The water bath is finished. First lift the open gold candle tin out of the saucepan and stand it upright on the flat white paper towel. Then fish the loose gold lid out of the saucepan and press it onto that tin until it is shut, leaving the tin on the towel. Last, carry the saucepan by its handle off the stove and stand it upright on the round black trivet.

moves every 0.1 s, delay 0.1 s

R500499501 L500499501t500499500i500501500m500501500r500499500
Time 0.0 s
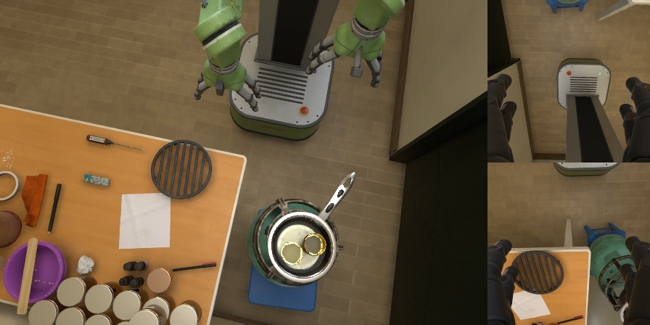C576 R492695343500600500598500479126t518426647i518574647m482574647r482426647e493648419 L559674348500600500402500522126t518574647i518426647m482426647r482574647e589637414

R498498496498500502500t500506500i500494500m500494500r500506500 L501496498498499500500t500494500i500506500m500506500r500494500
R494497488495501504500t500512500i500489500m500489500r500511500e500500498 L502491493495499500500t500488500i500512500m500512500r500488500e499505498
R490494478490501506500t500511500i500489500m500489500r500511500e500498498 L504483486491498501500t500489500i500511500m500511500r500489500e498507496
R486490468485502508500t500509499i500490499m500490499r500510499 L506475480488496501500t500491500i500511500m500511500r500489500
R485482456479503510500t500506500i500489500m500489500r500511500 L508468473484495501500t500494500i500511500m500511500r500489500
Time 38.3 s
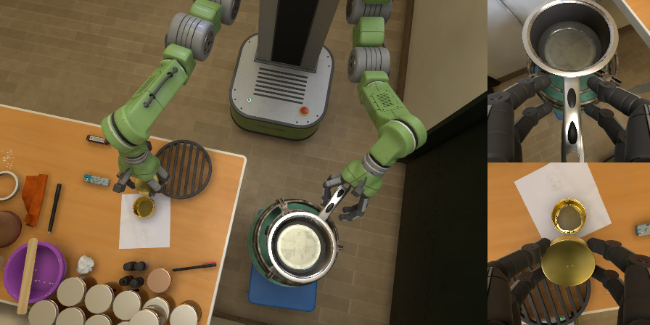C576 R437721292490596474407500536039t519473645i518528645m482532646r482467646e470684377 L561722278460578451423500563041t518529647i518472647m482472647r482528647e588713374

Ri504457480m504453476r504547477 Lt500537499i500461499m500461499r500539499
Ri504457480m504453476r504547477 Lt500528496i500469496m500469496r500531496
Ri504457480m504453477r504547477 Lt500518496i500483496m500483496
Ri504457480m504453477r504547477 Lr500507498
Ri504457480m504453476r504547477
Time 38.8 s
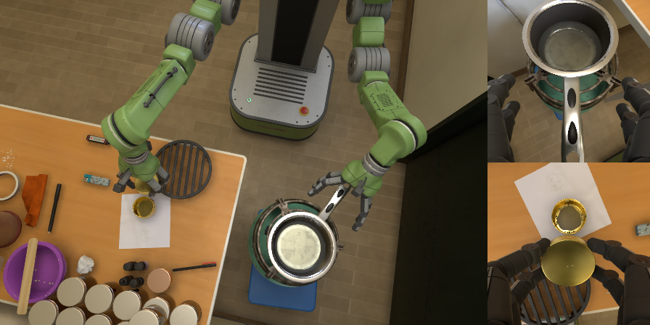C576 R437721292490596474407500536039t519473645i518528645m482532646r482467646e470684377 L561722278460578451423500563126t518571647i518428647m482428647r482572647e588713374

Ri504458480m504453477r504547477
Ri504458480m504453476r504547477 Lt500499500i500501500m500501500r500499500
R499501497501500500500i504458480m504454477r504547477 Lt500490500i500506500m500506500r500493500
R496504491502500499500i504458480m504453477r504547477 Lt500487500i500512500m500512500r500488500
R493508483504500498500i505458480m504453477r504547477e491489477 Lt500489500i500511500m500512500r500488500e500499499
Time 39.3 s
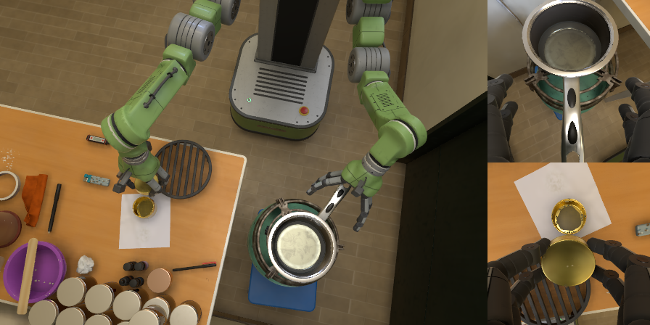C576 R436721292490596475407500536039t519473645i518528645m482532646r482467646e470683377 L561722278460578451423500563126t518571647i518429647m482429647r482571647e588713374

R489511476505500498500i505458480m504453477r504547477 Lt500492500i500511500m500511500r500489500
R489513475505500498500i505458480m504453476r504547477 Lt500494500i500511500m500511500r500489500
R491513479504500499500i505458480m505454477r505547477 Lt500495500i500511500m500511500r500489500
R495513487502500500500i505458480m505454477r505547477 Lt500495500i500511500m500511500r500489500
R498512494501500500500i505458480m505454477r505547477 Lt500493500i500511496m500511496r500489496
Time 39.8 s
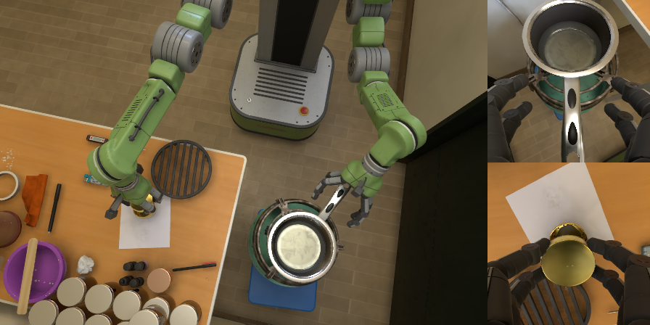C576 R431728281494598484407500536039t519473645i518528645m482532646r482467646e464673363 L561722277460578451423500563092t518556647i518448647m482448647r482552647e588713375

R500512498i505458480m505453477r505547477 Lt500492500i500511492m500512491r500488491
R500509500i505458480m505453476r505547477 Lt500492500i500512486m500512486r500487486
R500507501i505458480m505453476r505547477 Lt500491496i500512488m500511488r500489488
R500505501i505458481m505454477r505547477 Lt500491492i500504493m500503493r500497493
R501503501i505458481m505454477r505547477 Lt500491489i500503497m500503497r500497497
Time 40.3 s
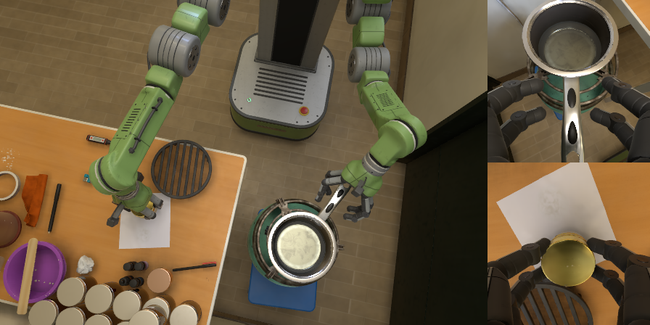C576 R431734279494599485407500536039t519473645i518528645m482532646r482467646e463672360 L561722278460578451423500563060t518544646i518467634m482468633r482532633e588713375

R501502502t498527489i505458481m505453477r505547477 Lt500489488i500502499m500502499
R500501501i505458481m505453477r505547477 Lt500488496i500509496m500509497r500491497
R500501501i505458481m505453476r505547477 Lt500503502i500501500m500501500r500499500
Ri505458481m505453476r505547477 Lt500502498
R502499501i505458481m505454477r505547477 Lt500501495i500497501
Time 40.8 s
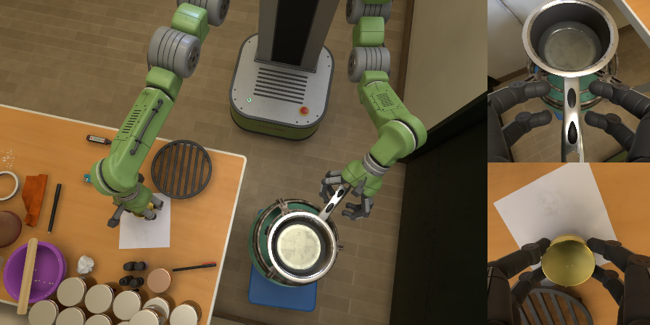C576 R430735278494599485407500536039t520473645i518528645m482532646r482467646e463673360 L561722278460578451423500563039t518529635i518474629m482474629r482526629e588713375

R502499502i505458481m505454477r505547477 Lt500497496i500500499m500499500r500501500
R502500503i505458481m505453476r505547477 Lt500493498i500512495m500512495r500488495
R501500504i505458481m505453477r505547477 Lt500499500i500499500m500499500r500501500
R500500504i505458481m505453476r505547477 Lm500497501r500503501
Ri505458481m505453477r505547477 Lt500502500
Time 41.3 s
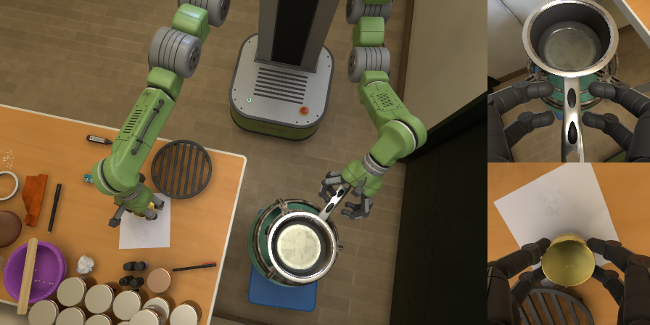C576 R431736278494599485407500536039t520473645i518528645m482532646r482467646e463673360 L561722278460578451423500563034t518527630i518477628m482477628r482523628e588713375

R499500503i506458481m505453477r505547477
Ri506458481m505453477r505548477
R500500501i506458481m505453477r505547477
Rt497528489i506458481m505453477r505547477
R501499500i506458481m506453477r506547477
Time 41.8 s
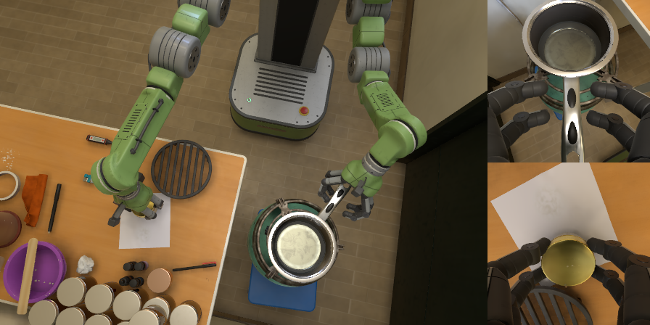C576 R430736279494599485407500536039t520473645i518528645m482532646r482467646e463674361 L561722278460578451423500563042t518529630i518471630m482471630r482529630e588713375

R502499501i506458481m506453477r506547477
R503499502t497528488i506458481m506453476r506547477
R502500502i506458481m506453476r506547477
Ri506458481m506453476r506547477
Ri506458481m506453476r506547477
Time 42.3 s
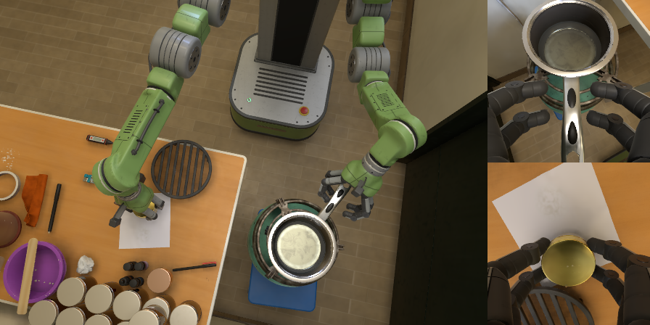C576 R431736278494599485407500536039t520473646i518528645m482532646r482467646e463674360 L561722278460578451423500563042t518529630i518471630m482471630r482529630e588713375

R500500502i506458481m506453476r506547477
Ri506458481m506453476r506547477
Ri506458481m506453476r506547477
Ri506458481m506453476r506547476
Ri506458481m506453476r506547476
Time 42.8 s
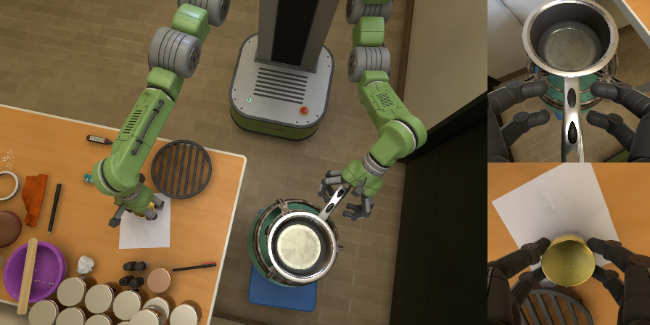C576 R431736278494599485407500536039t520473646i518528645m482532646r482467646e463673360 L561722278460578451423500563042t518529630i518471630m482471630r482529630e588713375

Ri507458481m506453476r506547477
Ri507458481m506453476r506547477
Ri507458481m506453476r506547477
R500499501i507458481m506453476r506547477
Ri507458481m506453476r506547477
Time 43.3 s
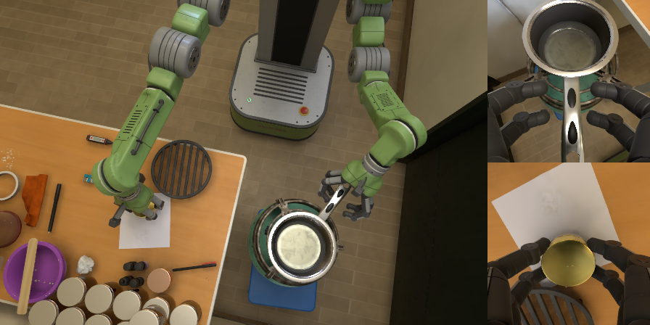C576 R431736278494599485407500536039t520473646i518528646m482532646r482467646e463673360 L561722278460578451423500563042t518529630i518471630m482471630r482529630e588713375

Ri507458481m506453476r506547477
R501500502t497535483i506450473m506445467r506556467
R501502502t497542476i505442461m505439455r505562455
R501504502t497543474i505441459m504438453r504563453
R501506502i505441460m504438453r505562455
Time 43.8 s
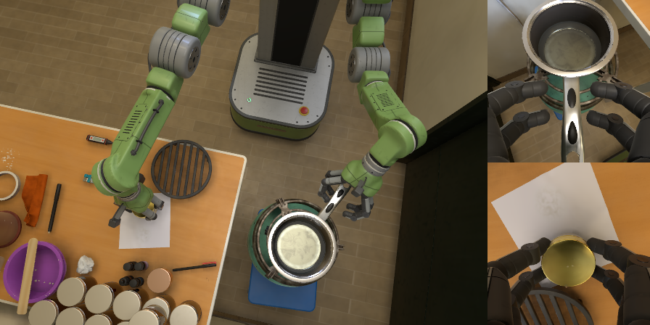C576 R431737278494599485407500536039t520473645i518528645m482532646r482467646e463673360 L561722278460578451423500563042t518529630i518471630m482471630r482529630e588713375

R501508502i505441459m505438454r505562455 L499500500
R501510503t498542475i505441459m505438454r505562456
R501511503i505441459m505438455r505562456
R501513504i505441459m505438456r505561457
R501515504i505441459m505438457r505561458
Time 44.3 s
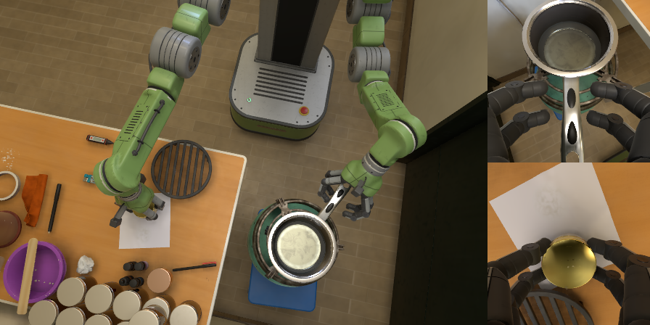C576 R431738278493599484407500536038t520474645i518528645m482532644r482468644e463674360 L561722278460578451423500563042t518529630i518471630m482471630r482529630e588713374

R501517504t498543474i500441456m500438459r500561460
R501519504
R501521504
R501522505 L499500500
R501522505
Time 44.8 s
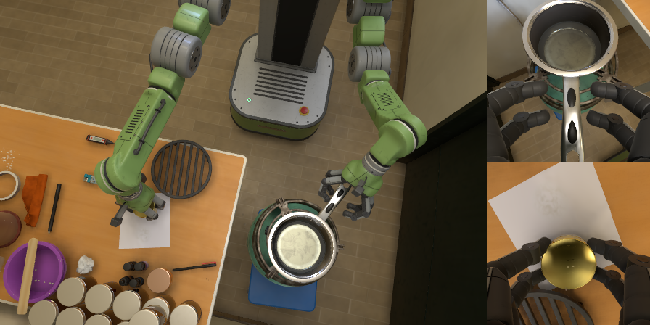C576 R431738279493598484407499536038t521474645i518528645m482532643r482468643e463675360 L561722278460577451423500563042t518529630i518471630m482471630r482529630e588713374

hold
hold
R501511505t498533484i500452474m500451477r500548478e501511502
R501502505t499510497i500484496m500483497r500516497e501511503
R501501503t500499500i500500501m500500501r500501500e501511502 Le500500499
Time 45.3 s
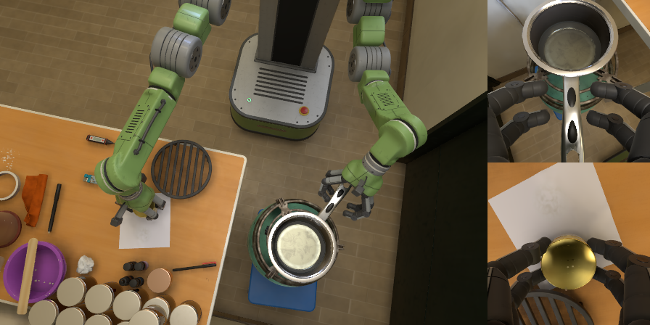C576 R431738279493599484407499536038t521474645i518528645m482532644r482468643e463675360 L561722278460577451423500563042t518529630i518471630m482471630r482529630e588713374

Rt499499500i500501500m500501500r500501500
Rt499499500i500501500m500501500r500501500
R501500502t499499500i500501500m500501500r500500501 L500500501
R501493502t499493500i500507500m500505500r500495501 L499508501
R500485502t499490500i500508500m500507501r500493502 L498518501500499500500
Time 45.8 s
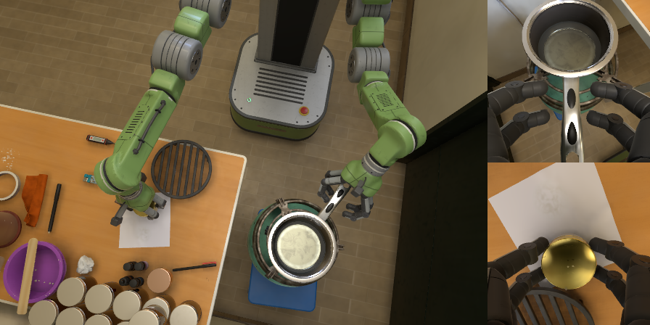C576 R431738279494599485407500536045t520470645i518532646m482535645r482465644e463678361 L561722277460578451423500563042t518529630i518471630m482471630r482529630e588713374

R499474503t498491501i500507500m500506502r500493502 L497526501
R498467507498500501500t499496501m500502502r500498502 L497530500499499500500
R495467517496500501500t499500501i500501501m500498501r500502501 L498528500499499500500
R490471527494500502500 L499525501
R485473536491500503500 L499520501
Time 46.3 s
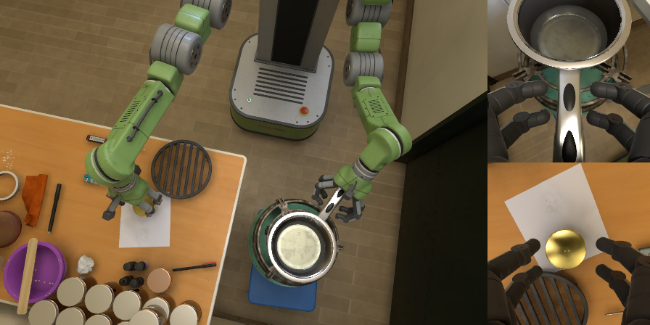C576 R430725282493598482407500536063t519460646i518540646m482541647r482459646e464676365 L560735277461577450422500562042t518529630i518471630m482471630r482529630e588723376

R484474540490500504500 L500517501t500496500i500502500m500503500r500498500
R485477537491500504500 L500510501t500493500i500505500m500505500r500495500
R487480531493500503500
R490486523495500502500 Lt500497500i500505500m500505500r500495500
R493490516497500501500 Li500504500m500505500r500495500
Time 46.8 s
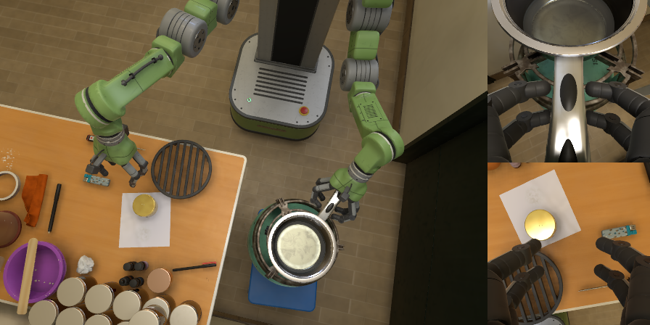C576 R423712300486593466407500536062t518461647i518539647m482540647r482460647e465686383 L559742277461577450422500562033t518523630i518475630m482475630r482525630e588731376

R497495508 Lt500499500i500504500m500505500r500495500
Re496513495 Lt500498500i500504500m500505500r500495500e500507494
Re497514493 Lt500497500i500504500m500505500r500495500
Lt500497500i500504500m500505500r500495500
Lt500496500i500504500m500505500r500495500
